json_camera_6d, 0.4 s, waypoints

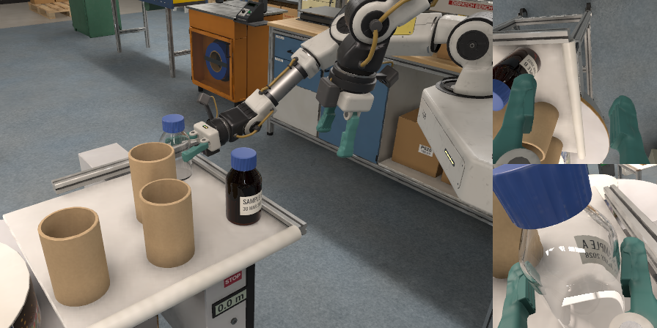R -154 -35 1029, -81 39 -44, -58 -39 72, 72. L 143 -44 737, -15 82 55, 30 57 -77, 62. Camera 1516, 0 -88 -47
{"right": {"position": [-0.154, -0.035, 1.029], "rotation": [-0.108, -0.837, -0.537, -0.579, -0.386, 0.718], "gripper": 0.072}, "left": {"position": [0.143, -0.044, 0.737], "rotation": [0.943, -0.053, 0.329, 0.299, 0.569, -0.766], "gripper": 0.062}}

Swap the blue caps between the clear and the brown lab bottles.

{"right": {"position": [-0.153, -0.036, 1.029], "rotation": [-0.108, -0.837, -0.537, -0.578, -0.386, 0.719], "gripper": 0.055}, "left": {"position": [0.143, -0.044, 0.737], "rotation": [0.943, -0.053, 0.329, 0.299, 0.569, -0.766], "gripper": 0.062}}
